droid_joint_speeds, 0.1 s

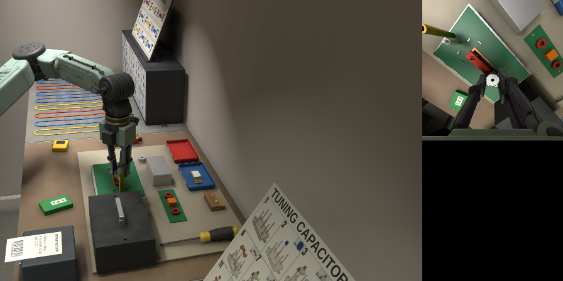R joints -65 103 79 124 -107 -91 75, 609 6 96, 0 0 -100, 71 -71 0, 23. Torso joints 618. Base. Camera 473 -1078 750, 31 84 -45, 95 -31 7

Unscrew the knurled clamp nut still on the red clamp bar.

[-0.06, 0.32, 0.19, 0.02, -0.16, 0.35, -2.12, 0.89, 0.015, 0.000, 0.000, 0.00]
